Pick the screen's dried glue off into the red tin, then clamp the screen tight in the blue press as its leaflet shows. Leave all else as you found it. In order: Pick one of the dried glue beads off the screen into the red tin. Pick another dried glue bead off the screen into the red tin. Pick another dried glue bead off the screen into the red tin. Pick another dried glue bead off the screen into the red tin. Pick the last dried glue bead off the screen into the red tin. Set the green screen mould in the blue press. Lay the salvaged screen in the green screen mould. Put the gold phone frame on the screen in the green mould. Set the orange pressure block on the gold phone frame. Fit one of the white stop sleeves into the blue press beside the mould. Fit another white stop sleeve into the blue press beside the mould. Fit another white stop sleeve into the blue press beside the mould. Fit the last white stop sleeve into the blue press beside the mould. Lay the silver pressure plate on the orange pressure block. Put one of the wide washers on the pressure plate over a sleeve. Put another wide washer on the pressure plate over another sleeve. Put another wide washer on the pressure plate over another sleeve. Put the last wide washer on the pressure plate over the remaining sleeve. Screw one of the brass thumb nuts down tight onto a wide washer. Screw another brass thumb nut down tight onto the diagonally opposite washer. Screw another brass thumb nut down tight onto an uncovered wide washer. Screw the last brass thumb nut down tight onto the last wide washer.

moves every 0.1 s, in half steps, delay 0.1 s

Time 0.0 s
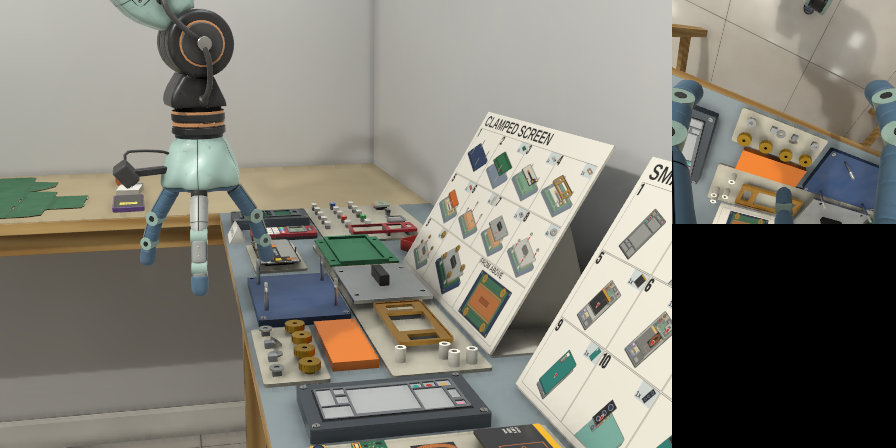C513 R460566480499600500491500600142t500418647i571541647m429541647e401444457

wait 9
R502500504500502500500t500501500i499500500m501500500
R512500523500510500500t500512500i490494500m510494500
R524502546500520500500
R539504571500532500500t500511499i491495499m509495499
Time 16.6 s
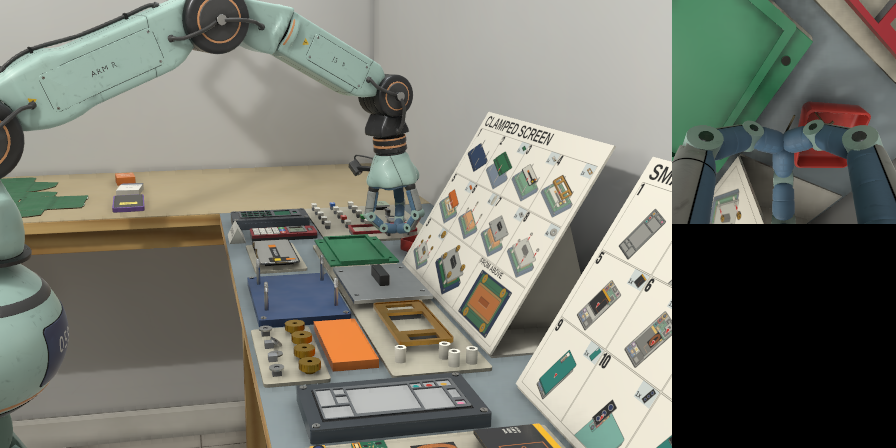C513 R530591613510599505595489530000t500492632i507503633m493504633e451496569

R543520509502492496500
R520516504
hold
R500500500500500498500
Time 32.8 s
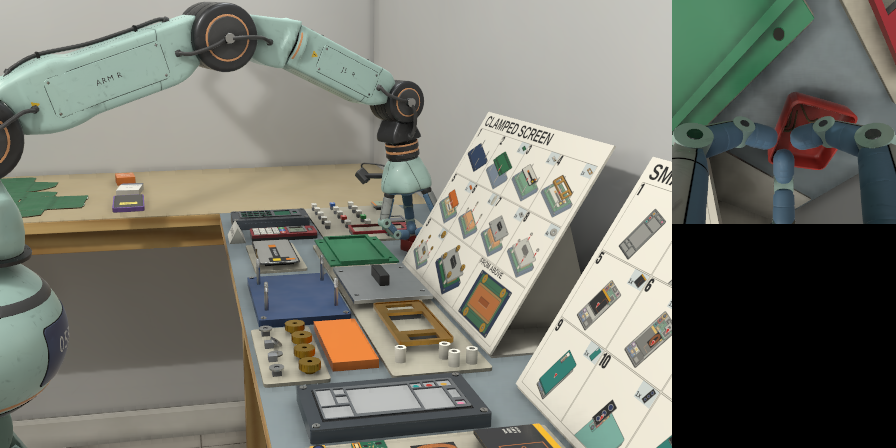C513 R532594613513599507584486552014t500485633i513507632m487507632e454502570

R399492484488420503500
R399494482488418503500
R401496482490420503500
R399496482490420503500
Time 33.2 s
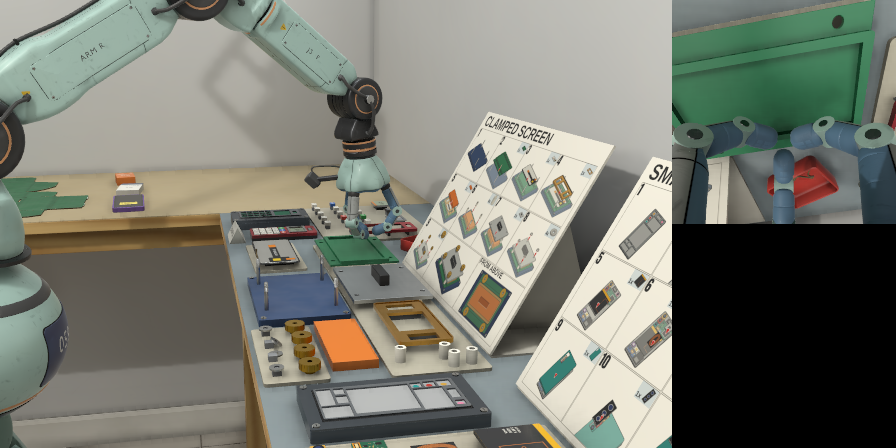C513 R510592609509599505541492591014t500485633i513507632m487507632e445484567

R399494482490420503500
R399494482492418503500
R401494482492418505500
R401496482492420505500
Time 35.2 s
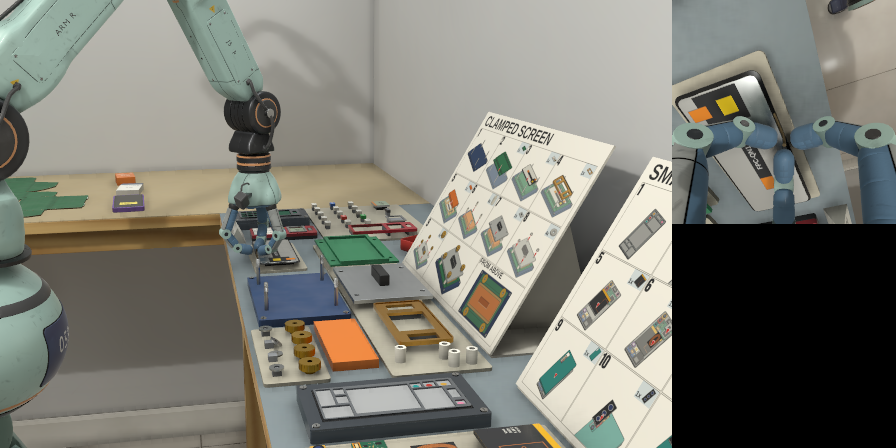C513 R463598601500600500422500562014t500485633i513507632m487507632e427464565

Rt500505500i496498500m504498500
hold
Rt500505500i496498500m504498500
Rt500505500i496498500m504498500
Rt500505500i496498500m504498500
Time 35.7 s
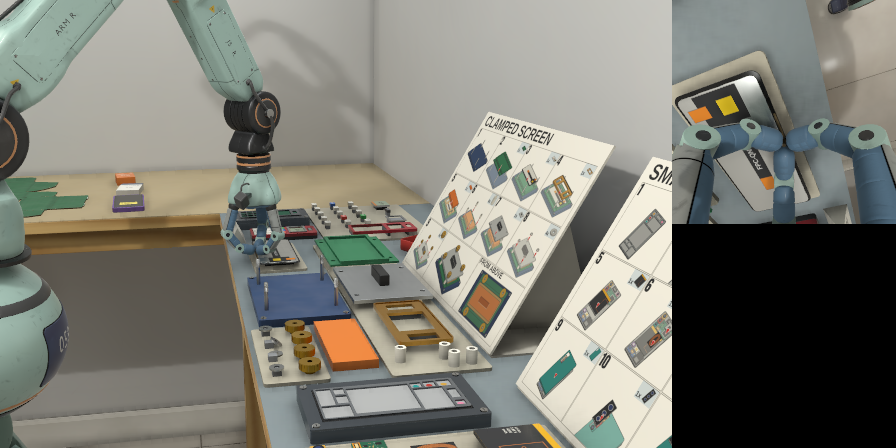C513 R463598601500600500422500562004t500490633i509505632m491505632e427464565

Rt500505500i496497500m504498500
Rt500501499i499499499m501499499
Rt500502498i497498497m503498497
Rt500503496i496497495m505497495
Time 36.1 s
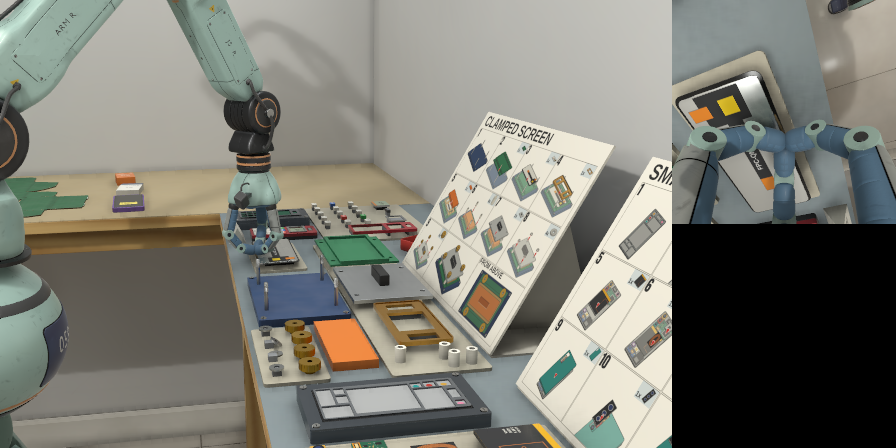C513 R463597601500600500422500562000t500493633i507505633m493504633e427464565

Rt500503497i496497496m504497496
Rm504498497
hold
Ri496498498
R500498500
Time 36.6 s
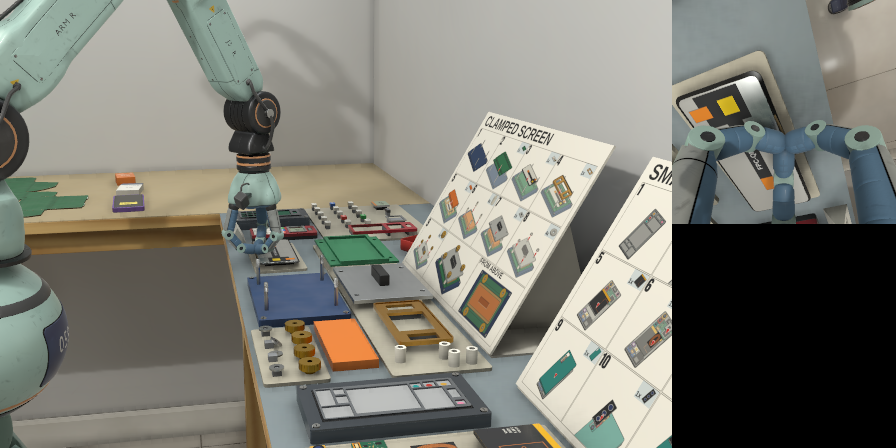C513 R463598601500600500422500562000t500493632i507504632m493504632e427464565

R500488500
R504478500
R528472506
R555474514502502496500
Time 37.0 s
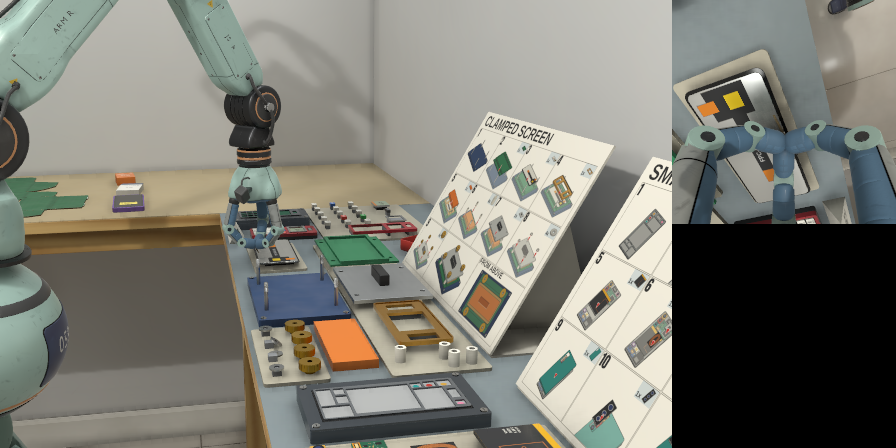C513 R464594601500600500422500562000t500493632i507504632m493504632e426463564

R581484520502502494500
R596496524503500492500
R602500526505500492500
R602500526505502492500
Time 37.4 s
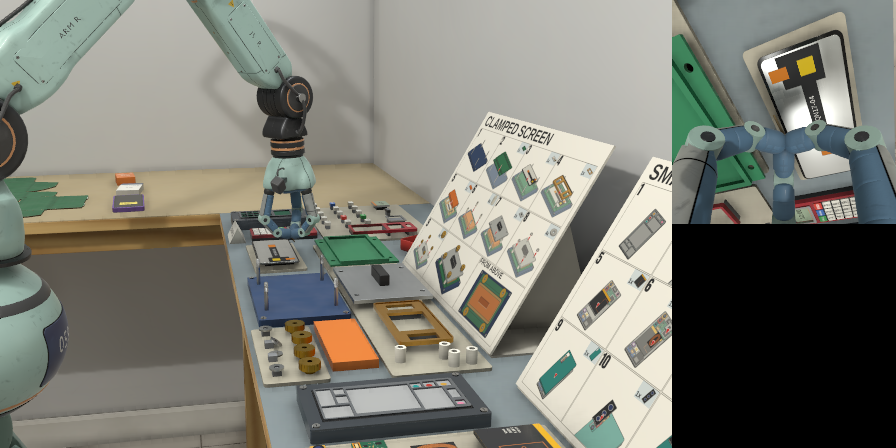C513 R482592606504600502422502563000t500493632i507504632m493504632e430467565

R600498524505502492500
R600498526505500492500
R598500526505500490500
R598500526505500490500
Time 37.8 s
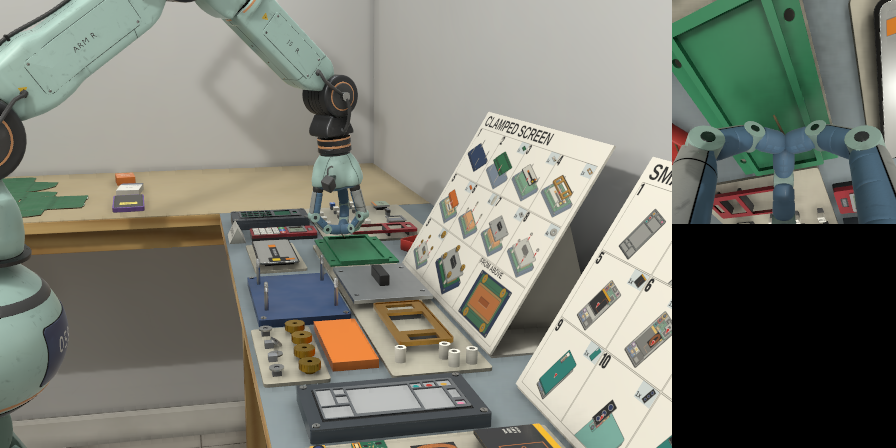C513 R504591611508600505423503563000t500493632i507504632m493504632e439477567

R600500524505502490500
R598500524503502490500
R598500526503500492500
R594502525505500492500
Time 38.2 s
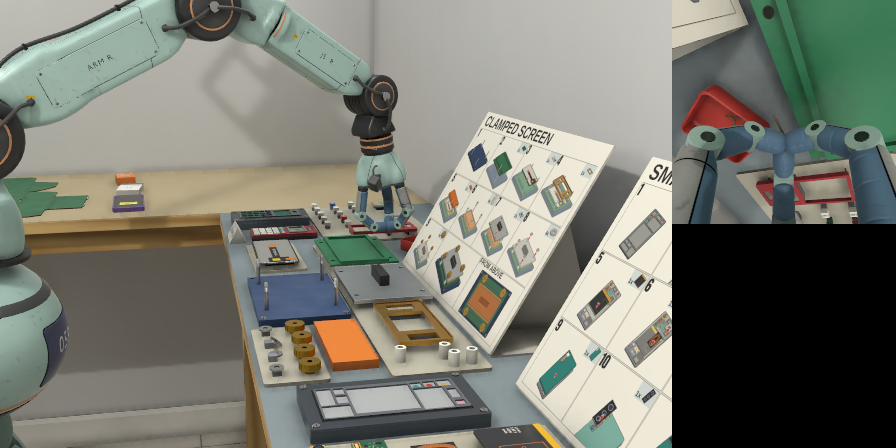C513 R526591617514599507423506564000t500493632i507504632m493504632e448491570

R569512517i497497497m504499498
R539520509502502494500
R518516505
hold
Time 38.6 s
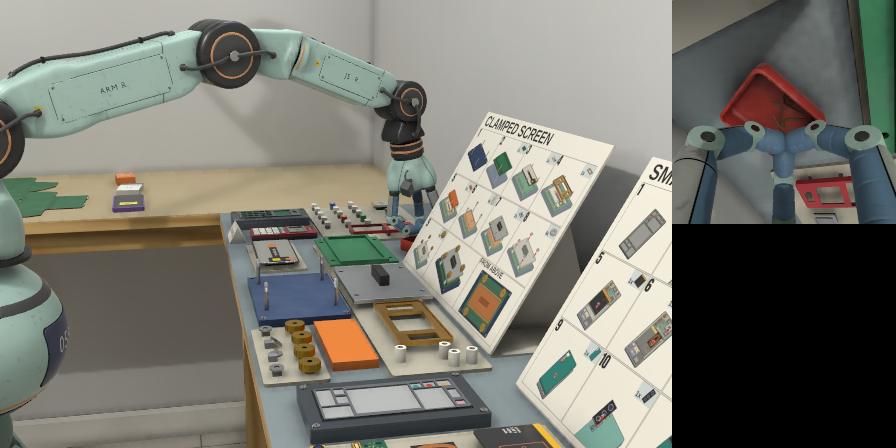C513 R538594620517598509424507565000t500493632i507504632m493504632e455509573

hold
hold
Rt500501499i498499499m502500499
Rt500500501i499500500m501500500
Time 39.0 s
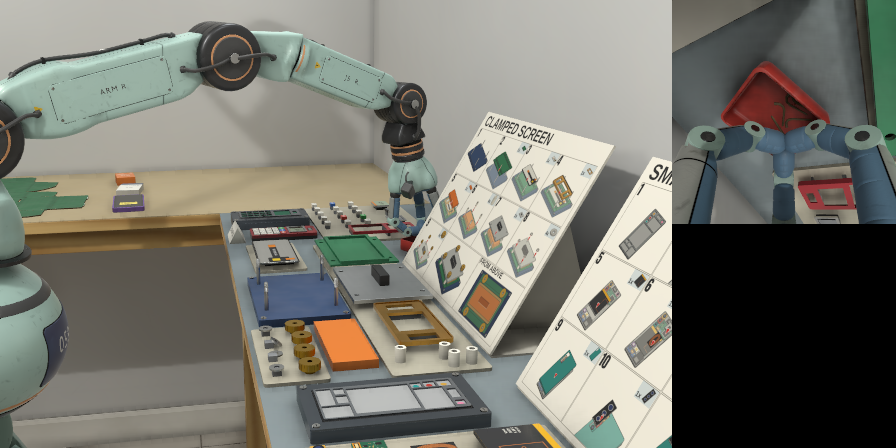C513 R538594620518598509424508565000t500493632i507504632m493504632e455510573

Rt500498500i502501500m498501500
Rt500496500i504502500m496502500
Rt500493500i506503500m494503500
Rt500494500i504503500
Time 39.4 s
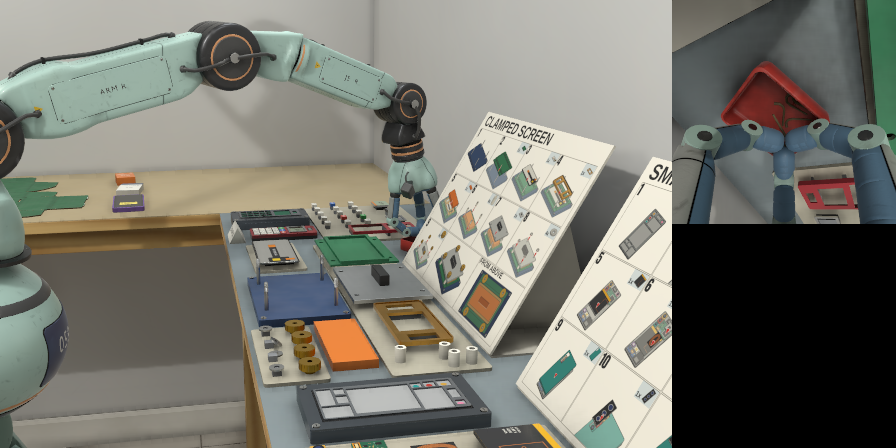C513 R538594620518598509424508565005t500490632i510505632m491505632e455509573

hold
hold
R492498493500504502500
R475494484502514506500
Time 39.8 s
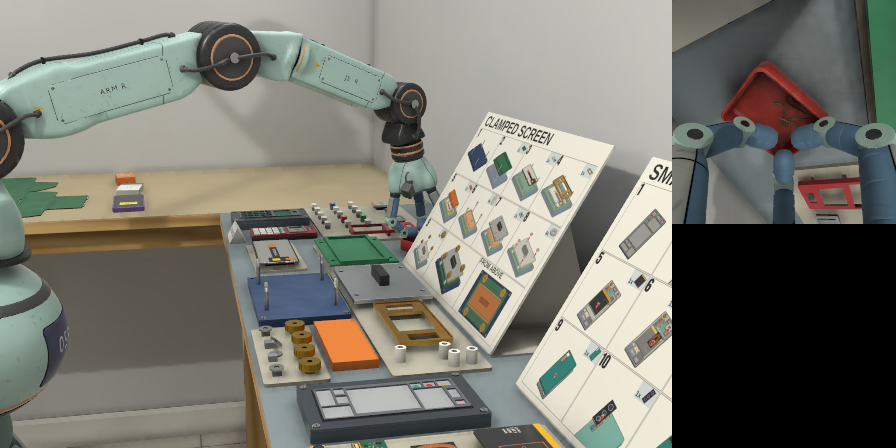C513 R538594620518598509424507565014t500485632i513508632m487507632e455509573

R456488472501528510500
R439484461501540514500
R429482456499546516500
R425482454497548516500
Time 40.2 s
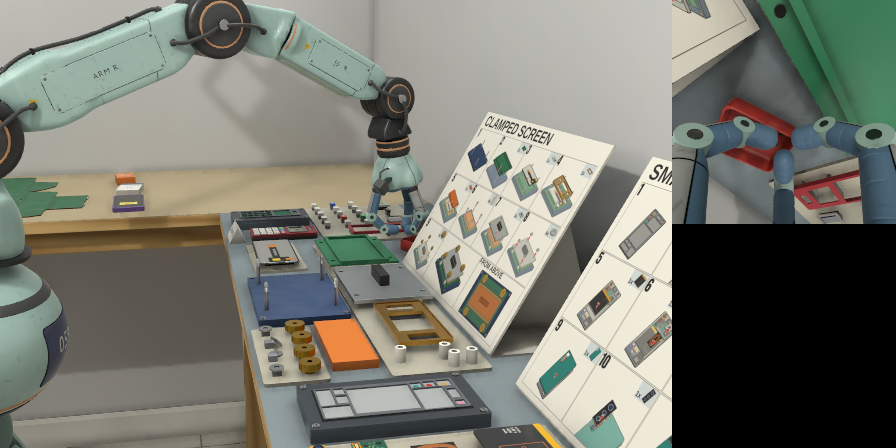C513 R528592613512599507441502581014t500485632i513508632m487507632e452498570

R423482454497550516500
R425482454497548516500
R439492461495540514500
R462508475495526510500
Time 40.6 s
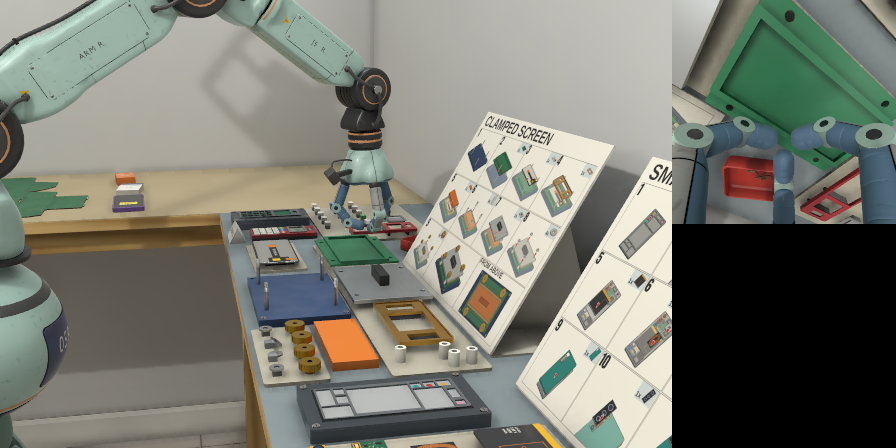C513 R512588603503600502473499596014t500485632i513508632m487507632e445483565

R483516489498512506500
R494510498
hold
hold
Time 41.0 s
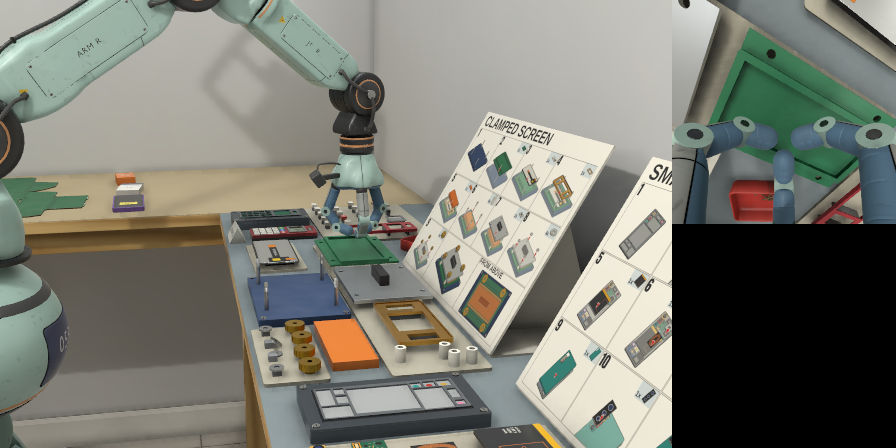C513 R508590601500600500481500598014t500485632i513508632m487507632e444481564

Rt500497503i502501503m498501503
Rt500484511i514508512m486508512
Rt500462516i536520517m465521517
Rt500446512i546526512m454527512
Rt500454504i541524503m459524503
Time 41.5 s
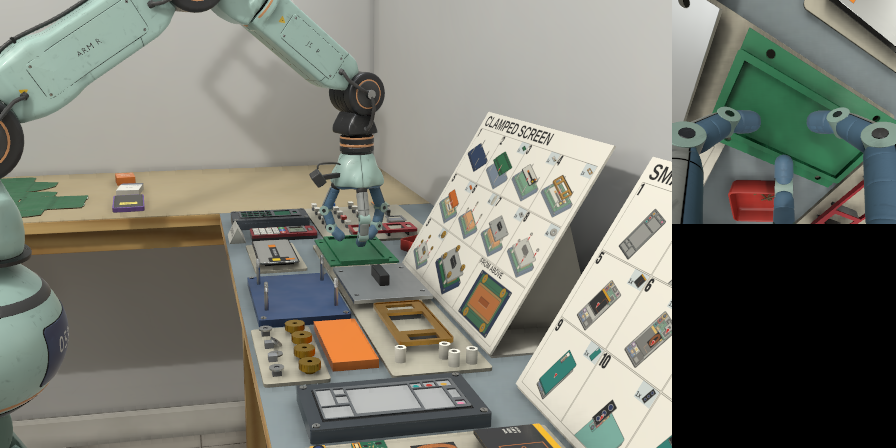C513 R508590601500600500481500598064t500460647i535520647m465520648e444481564

Rt500471498i526515498m473515497
Rt500485497i514508497m486508497
Rt500493498
hold
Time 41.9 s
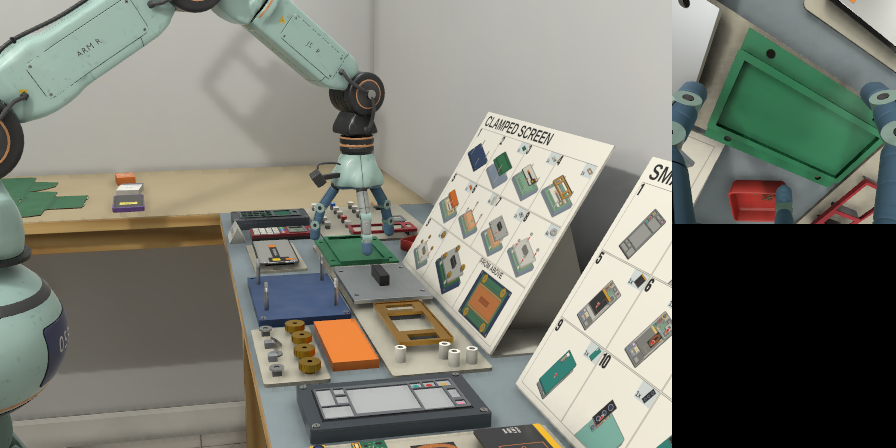C513 R508590601500600500481500598142t500420647i569540647m431540647e444481564

hold
R500516500500502500500t500502500i499499500m502499500
R500532500
R500532500
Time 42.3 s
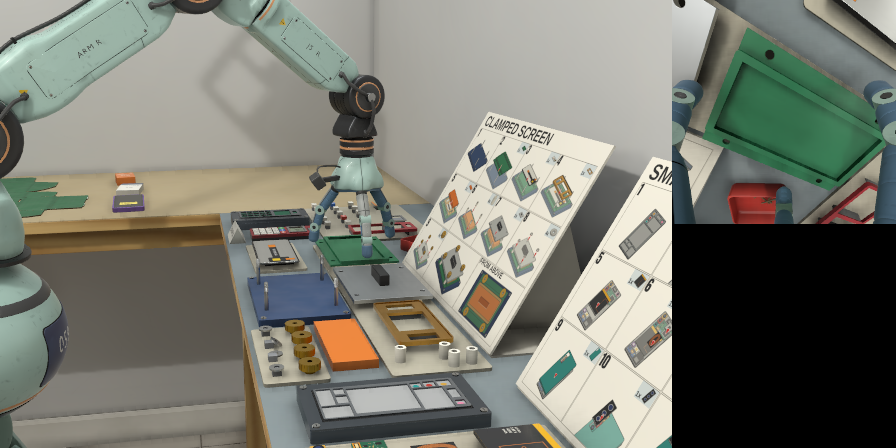C513 R508592601499600500482500598142t500419647i570540647m431540647e445481564

R500522502t500501500
R498512500
hold
hold
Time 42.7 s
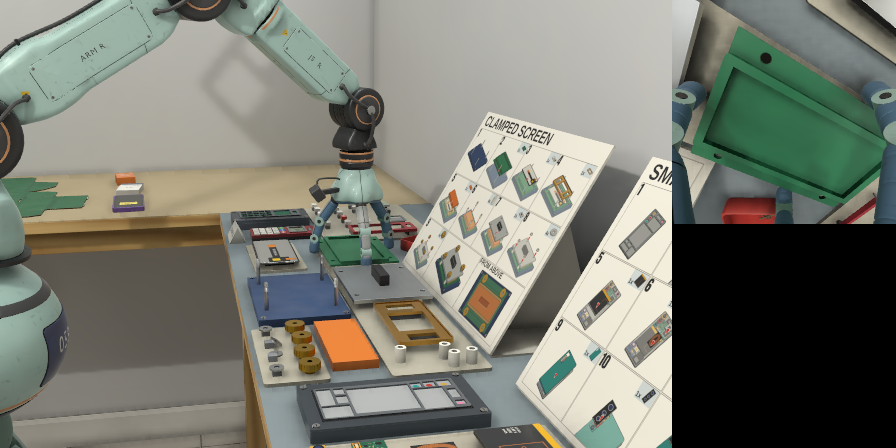C513 R507597601499600500482500598142t500421647i569540647m431540647e446484565

Rt500505500i496498500m504498500
hold
Ri496498500m504498500
Rt500503500i501501500m499501500
Rt500502501i494497502m506497502
Rt500509503i484491504m516491504
Rt500515503i474485504m526485504
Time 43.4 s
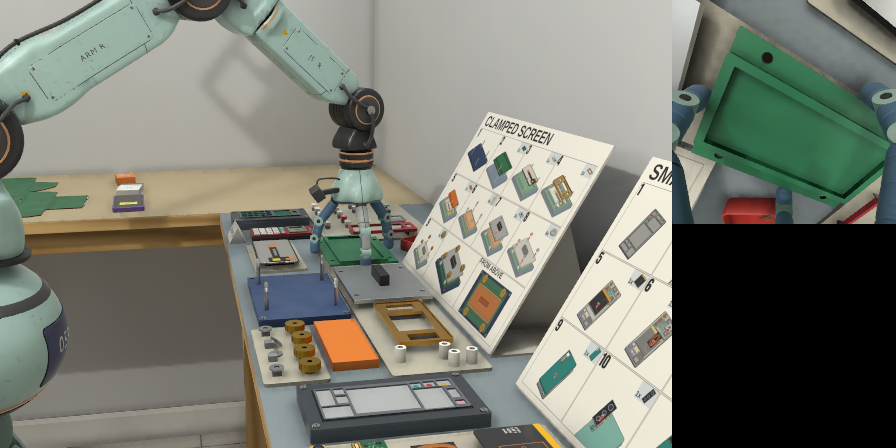C513 R508597601500600500482500598136t500426647i567539647m433539647e446484565

Rt500517503i474486504m526486504
Ri474488503
Rm526488503
Rt500515502m526489503
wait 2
R500490502
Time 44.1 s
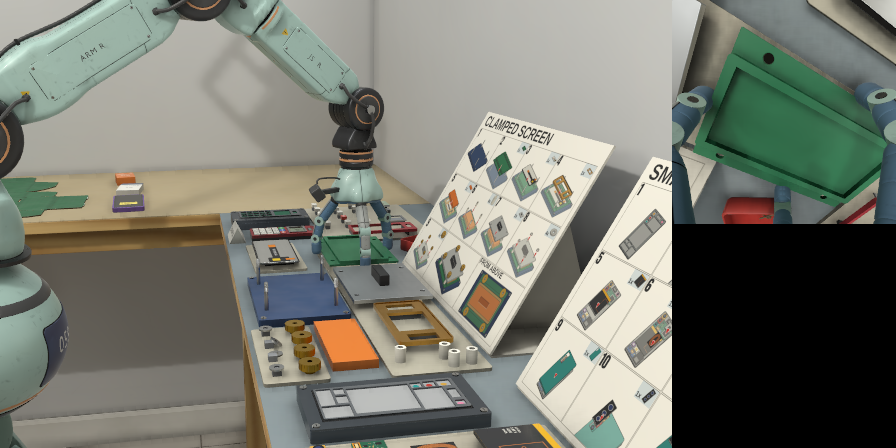C513 R508596601500600500482500598130t500429648i565535647m435536647e446484565

R500474500i473489503m527489503
R497448492
R492432477
R480446448
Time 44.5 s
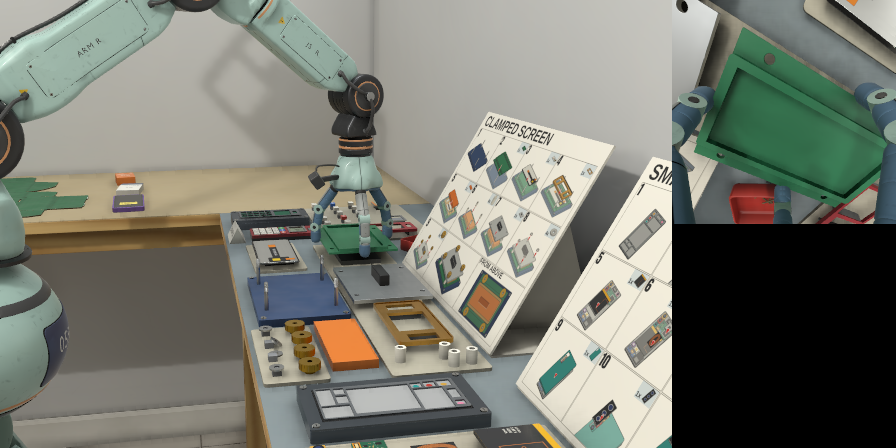C513 R507589600500600500482500598130t500430648i565536647m435536647e444481564

R468470419t500513502i473490503m528490503
R463486405
R462492403
R461494405
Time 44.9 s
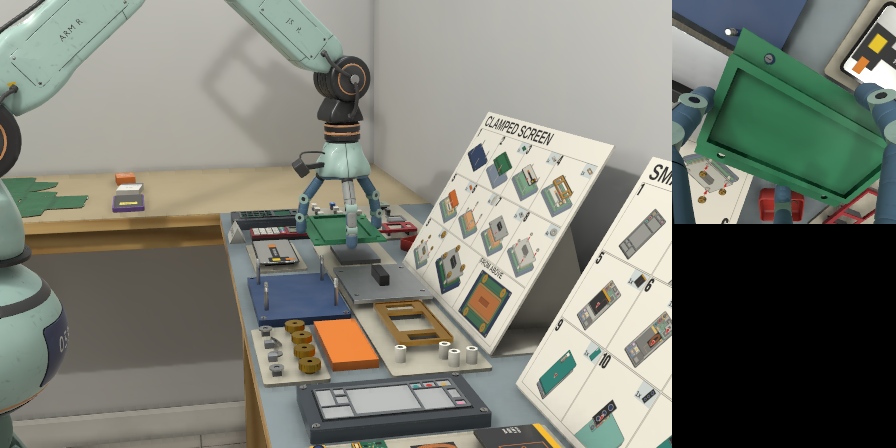C513 R500583583500600501482499598130t500430648i565536647m435536647e438469555

R461494405i472491503m528491503
R461494405
R462494403
R461494405
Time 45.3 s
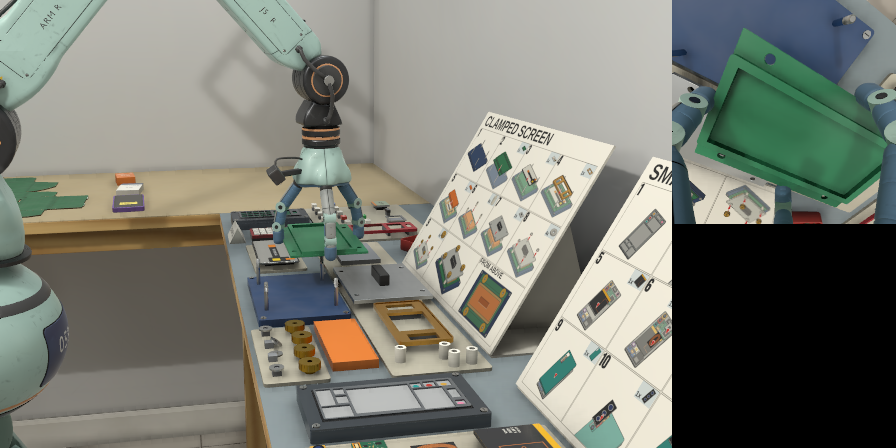C513 R492582562500600501482499598130t500430648i565536647m435536647e431460545

R463494407
R468502421
R477512440t500512501i472492503m528492503
R489516467
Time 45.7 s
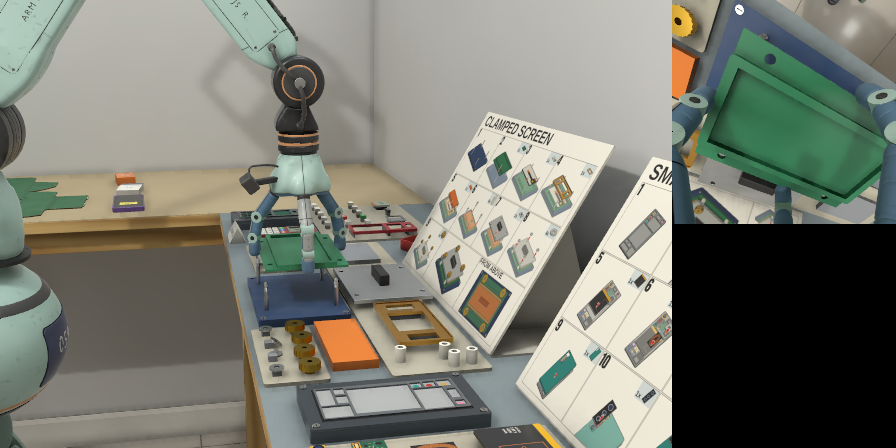C513 R485581544500600501482499598130t500430648i565536647m435536647e426455537

R497514490
R498510500
R500502502
hold
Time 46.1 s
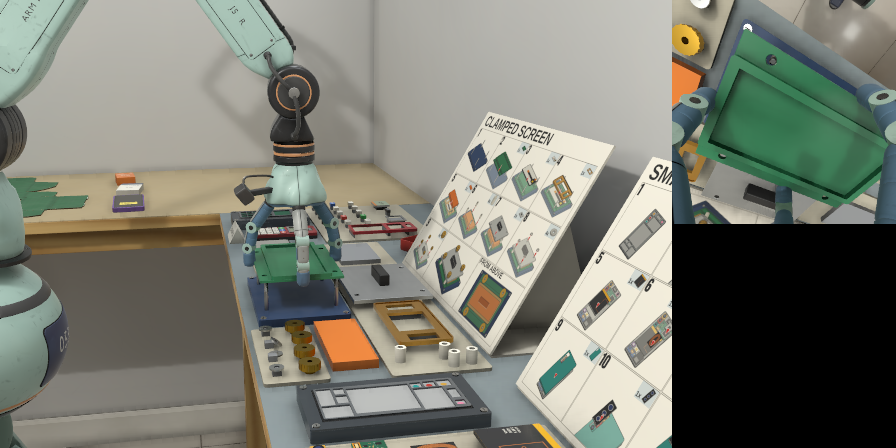C513 R484584541500600500482500598130t500431648i565537647m435537647e427456535

Rt500510501i471492503m529491503
R500500500
R502504502
R502508502498500500500
R502508502
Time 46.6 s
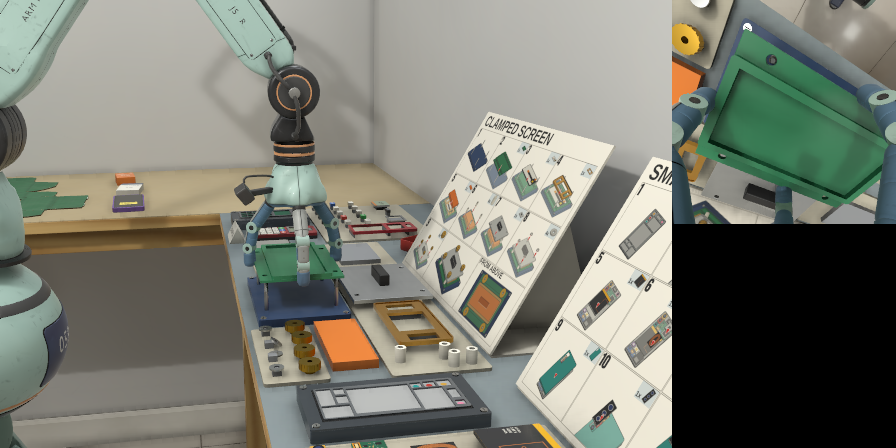C513 R484584541500600500482500598130t500431648i565537647m435537647e427456536

R500506500
R500508500
R500510500t500509501m530492503
hold
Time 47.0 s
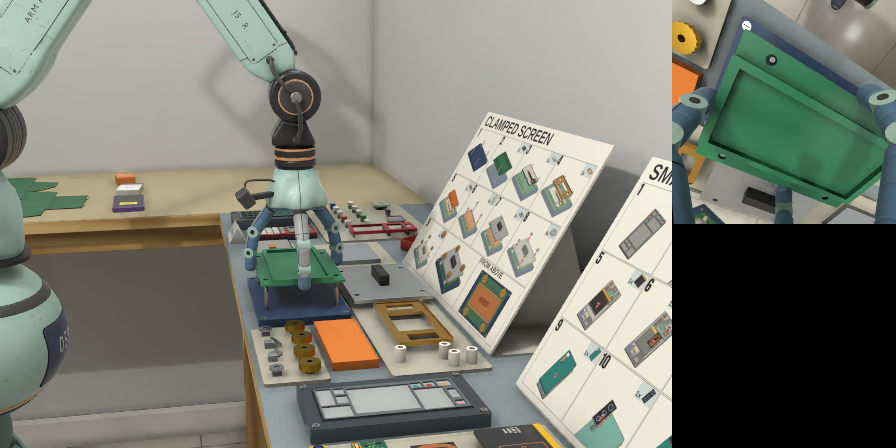C513 R484586541500600499482501598130t500431648i565537647m435537647e428457536

hold
hold
R500518500t500508501i470492503m530492503
R500536500
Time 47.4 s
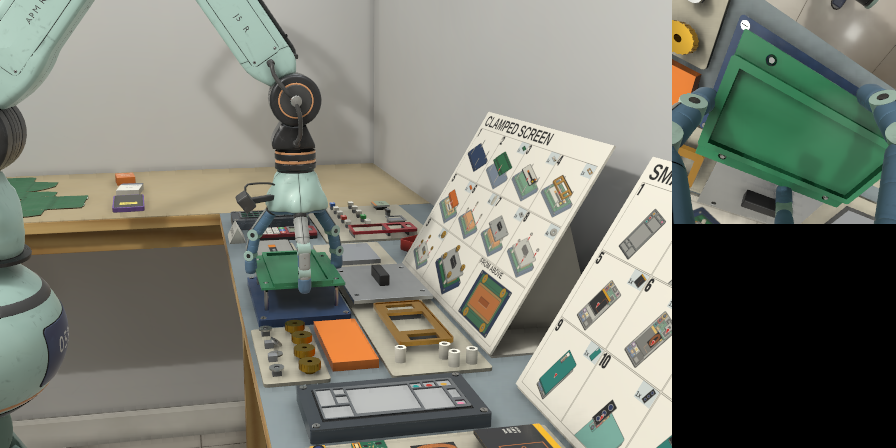C513 R484587541500600499482501598130t500431648i565537647m435538647e429457536

R500538500
R498528500t500506501i479492503m521492503
R498516500t500502501i493498502m507498502
Rt500499500i501501500m499501500
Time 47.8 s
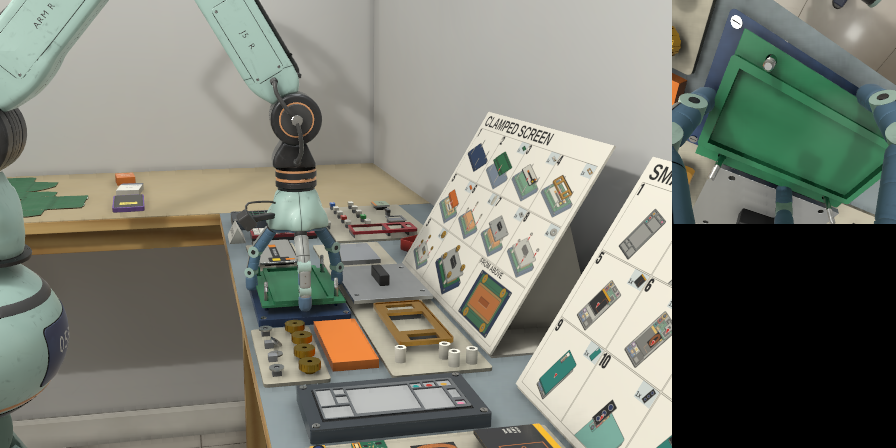C513 R484594541500600499482501598130t500431648i565537647m435537647e434461537

Rt500497500i502502500m498502500
hold
hold
Rt500497499i499500500m501500500
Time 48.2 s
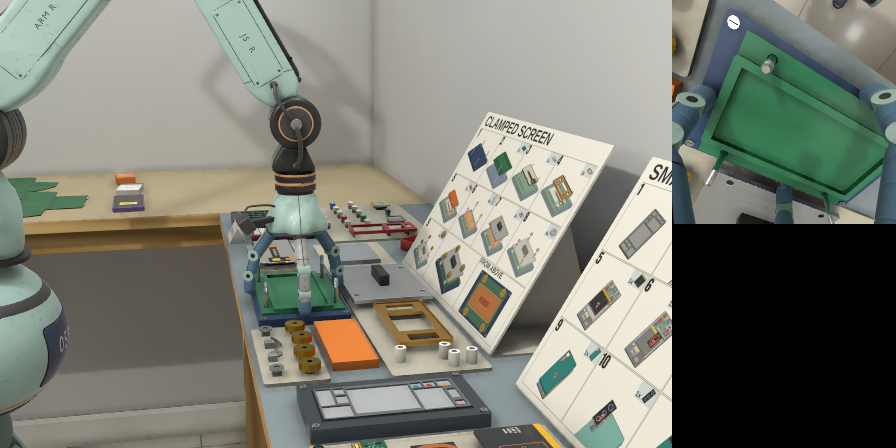C513 R484595541500600499482501598136t500427648i568539647m433539647e434461537

Rt500496499m500499500
Rt500496499i500499500
Ri501500500m499500500
hold
R500496500
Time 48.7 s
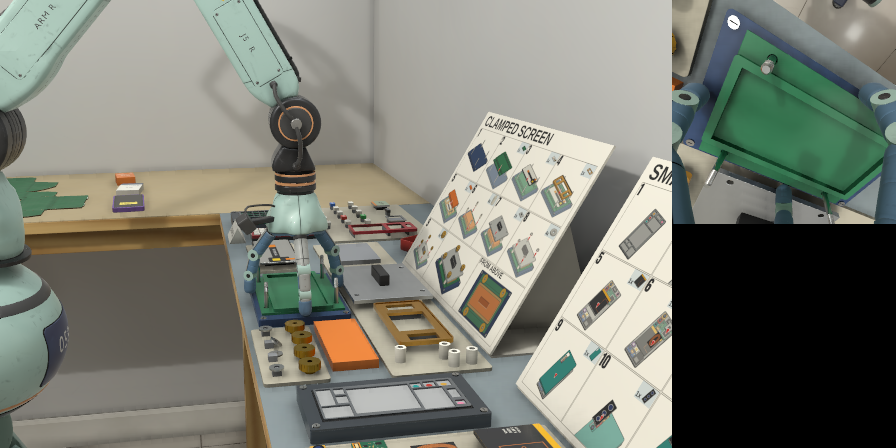C513 R484595541500600499482501598138t500423647i567538647m433538647e434461537

R500474500t500499500
R500448506t500506500i495497500m505498500
R493438532496500500500t500512500i490494500m510495500
R487442561490500499500i490495500m509495500
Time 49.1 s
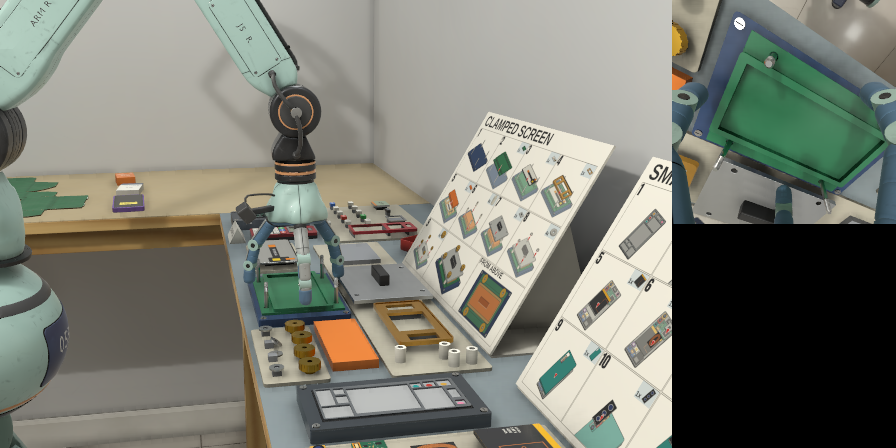C513 R484589542500600499482501598137t500423647i567538647m433538647e430458536

R483466589484500497500t500508499i491495499m509495499
R480494605482500497500t500504500i491495500m509495500
R479506613482500499500t500504500i490494500m509494500
R479506613484500499500t500505500i491495500m509494500
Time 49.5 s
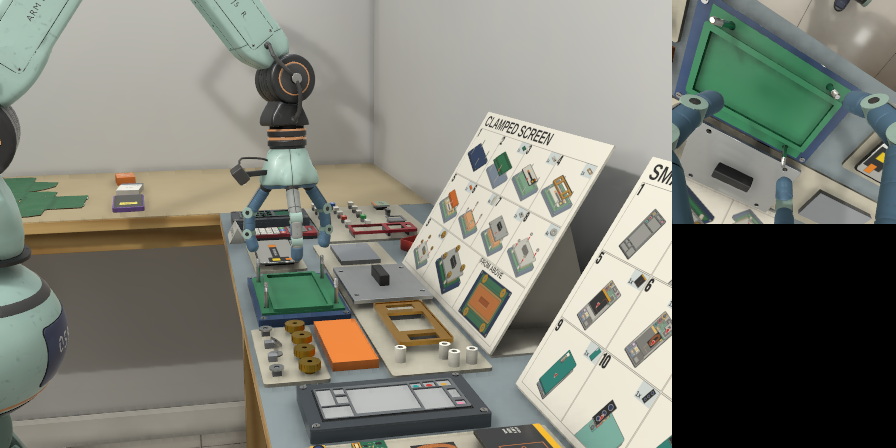C513 R480582559502599489482511598110t500436647i554531647m446532647e424455545

R477506611484500497500t500507500i496498500m504498500
R477506613484500497500t500508500i497498500m504498500
R477506613482500497500t500498500i498499500
R480508605484500497500t500503500i489494499m510494499
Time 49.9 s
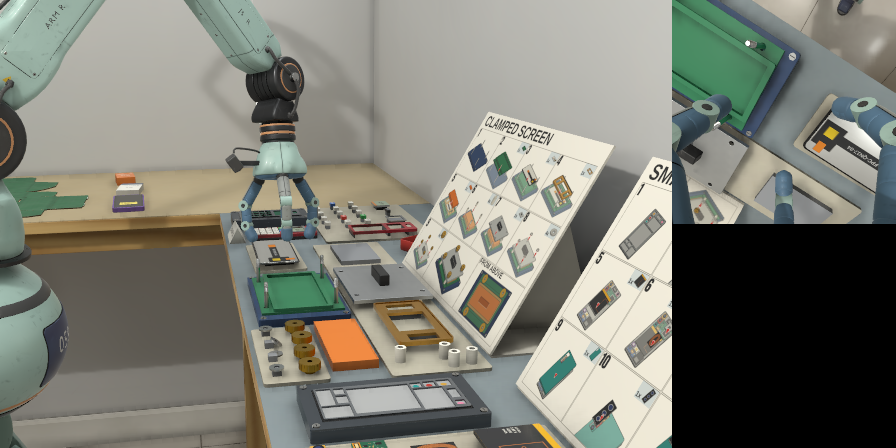C513 R476583582504597476482524595094t500443647i547527647m453527647e425460559

R484518575490500499500i499500500m501499500
R491524543494500500500t500506500i501501500
R496516520
hold
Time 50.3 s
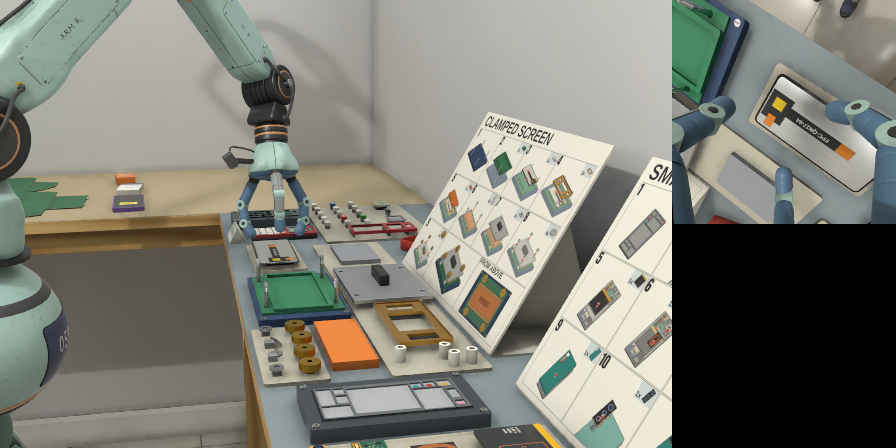C513 R472586599505594467483534592086t500446647i543525647m457525647e426468572

hold
hold
hold
R498518498
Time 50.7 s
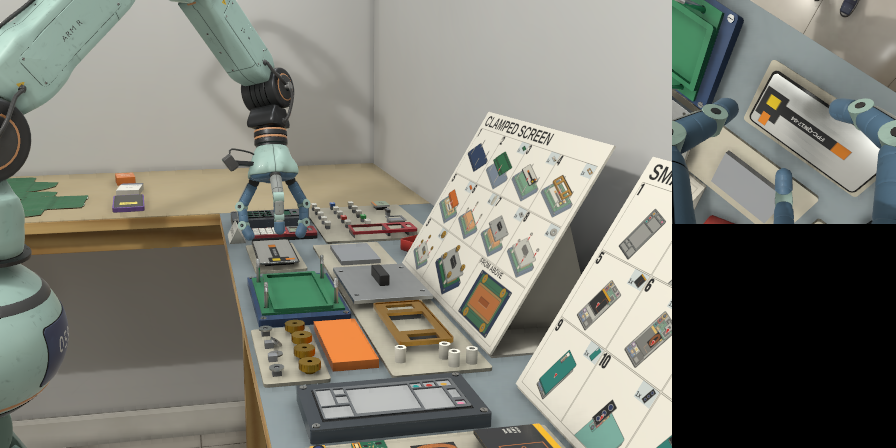C513 R472587600505594467483534593087t500448647i544526647m455526647e426468573

R498534498
R498534500
R500524500
R500514500
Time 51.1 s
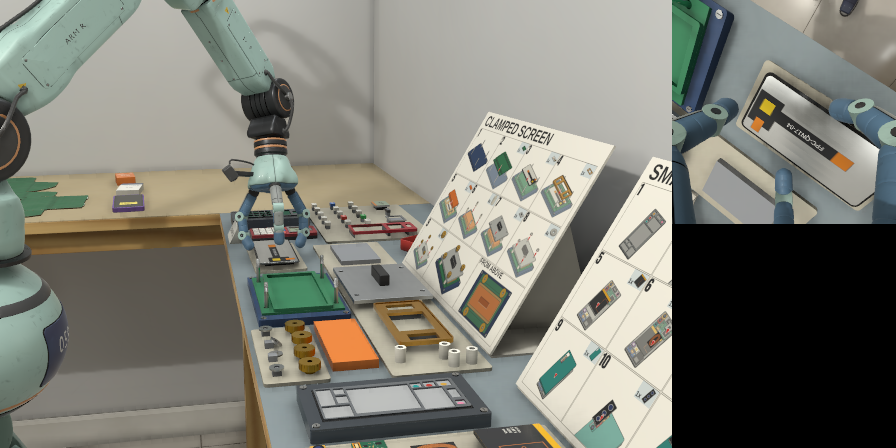C513 R472592600505594467483534593087t500448647i544526647m455526647e428471574

R500504500
hold
Rt500504500i496497500m504498500
hold
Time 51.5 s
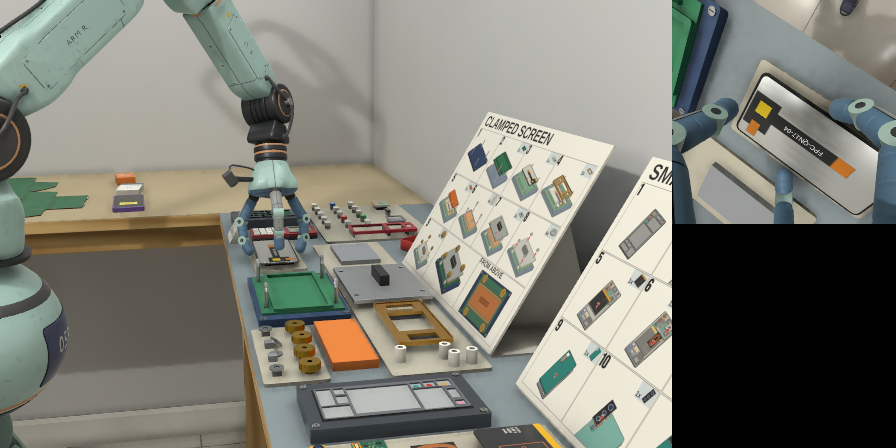C513 R472594600505594467483534593087t500448647i544526647m455526647e429472575

Rt500505500i496497500m504498500
Rt500505500i496498500m504498500
Rt500505500i496498500m504498500
Rt500505500i496498500m504498500
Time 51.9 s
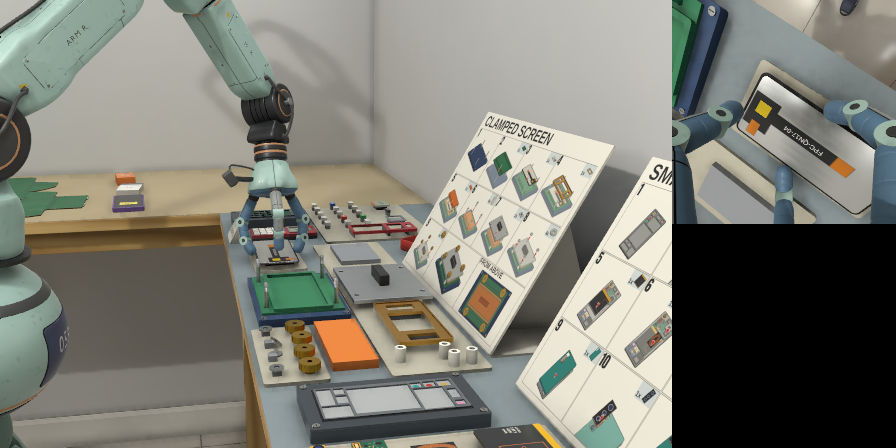C513 R472594600505594467483534593078t500453647i541523647m459524647e429472575

Rt500505500i496498500m504498500
Rt500505500i495498500m505497500
Rt500505500i495498500
Rt500506500i495498500m505498500
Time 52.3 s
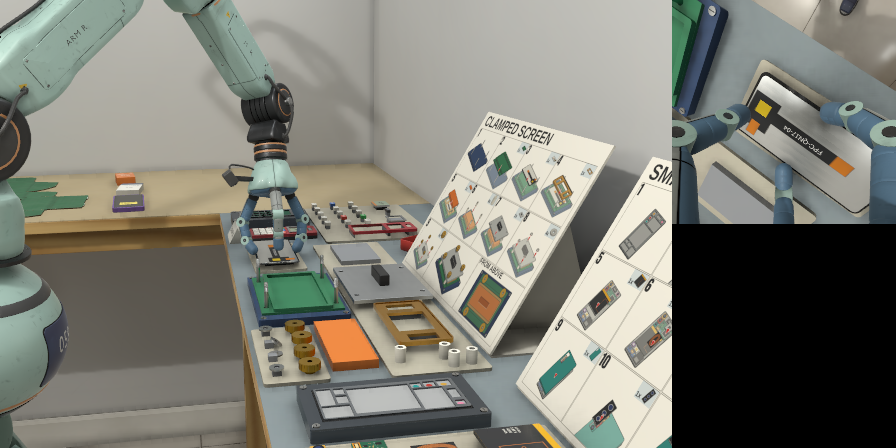C513 R472593600505594467483534593068t500460647i537521647m462521647e428472575

Rt500506500i500501500m505498500
Rt500506500i500501500m501500500
Rt500506500
Rt500506500
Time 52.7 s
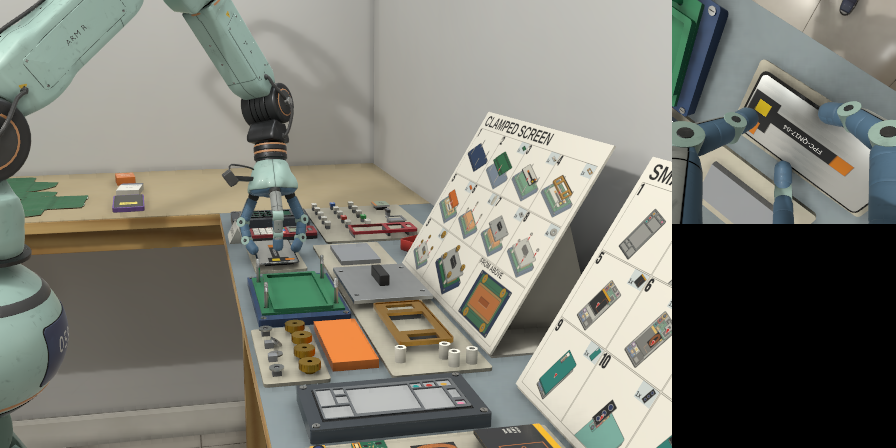C513 R472593600505594467483533593062t500467647i537521647m464520647e428472575

Rt500506500
Rt500506500
Rt500506500
Rt500506500
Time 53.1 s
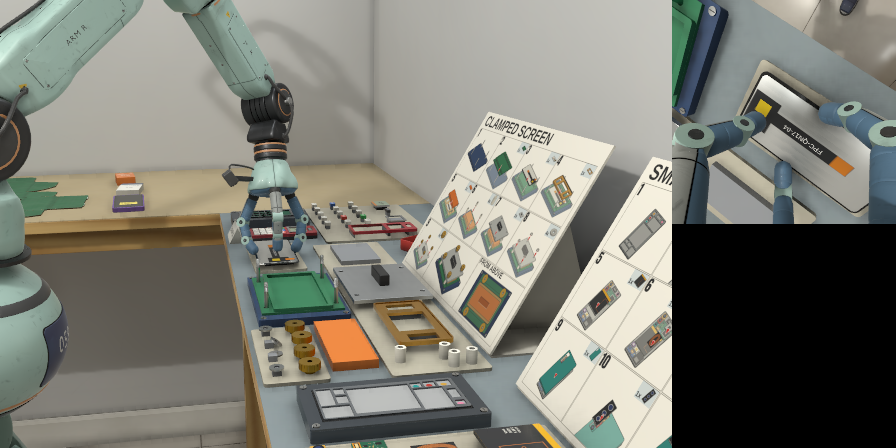C513 R472593600505594467483534593057t500474647i537521647m464520647e428472575

Rt500506500
Rt500506500
Rt500506500
Rt500506500
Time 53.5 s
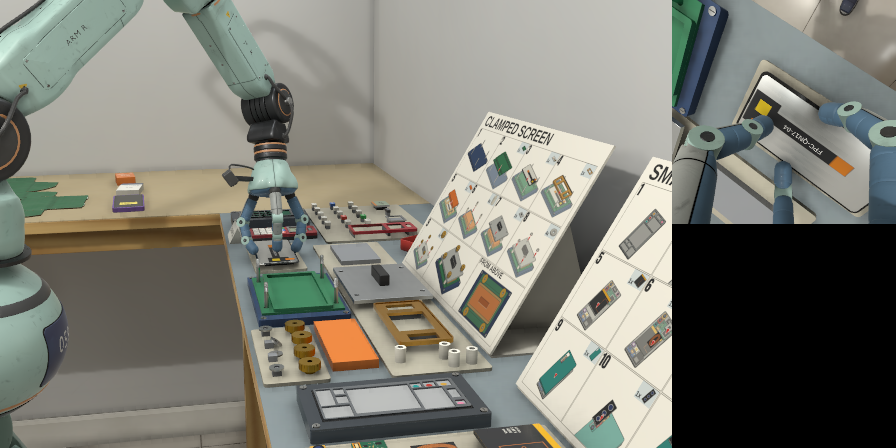C513 R472593600505594467483534593052t500482647i537521647m464520647e428472575

Rt500506500
Rt500506500
Rt500506500
Rt500506500
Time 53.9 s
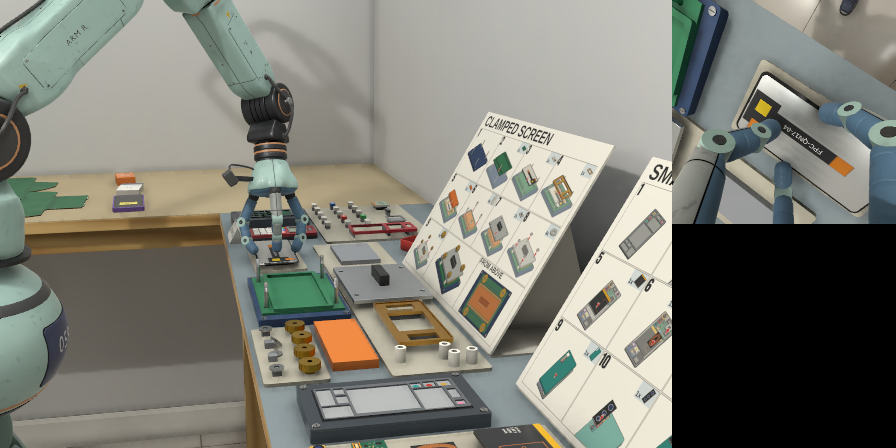C513 R472593600505594467483534593047t500489647i537521647m464520647e428472575

Rt500502499i498499499m502500499
Rt500503498i493497499m507497499
Rt500504496i490495498m510495498
Rt500504497
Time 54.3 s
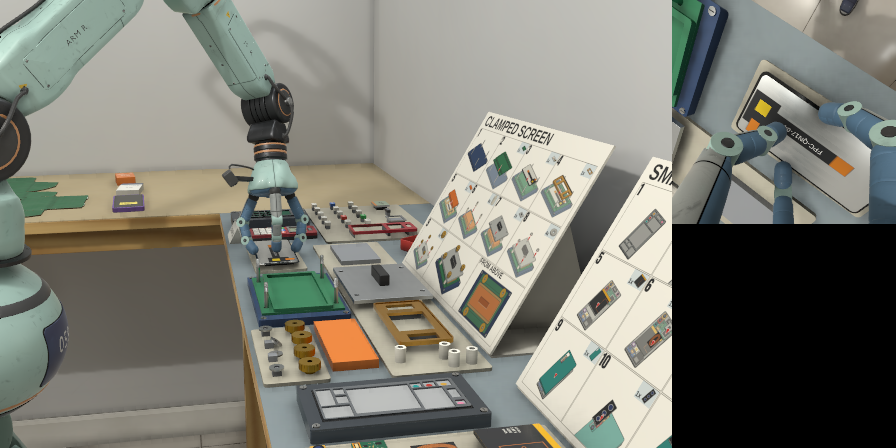C513 R472593600505594467483534593044t500494646i537520647m464520647e429472575

hold
R500500500m510498498
Rm510498498
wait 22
R500478500
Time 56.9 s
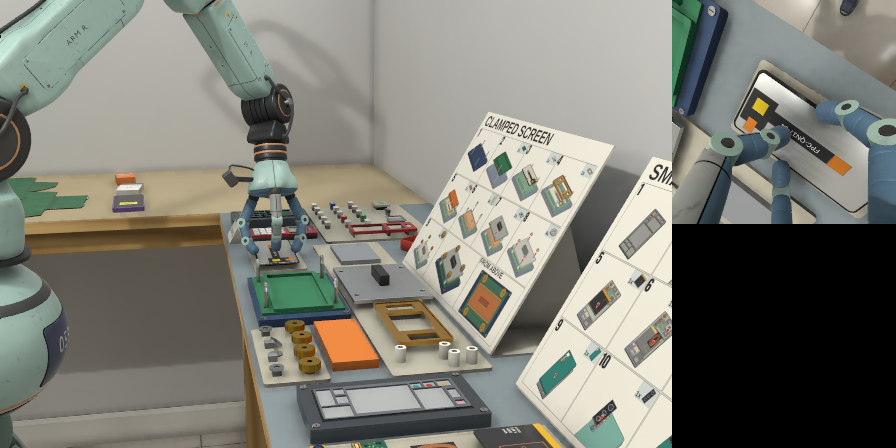C513 R472594600505594467483534593039t500498643i537518646m464517647e429472575

R500456494
R507452462
R514462427
R520476405
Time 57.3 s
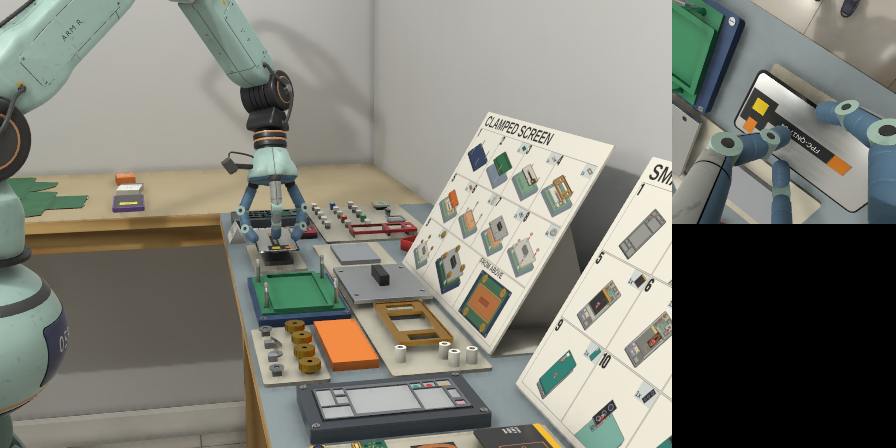C513 R472587596505594467483534593039t500498643i537518646m464517647e426467571

R522486397
R522492393
R522492395
R522492393
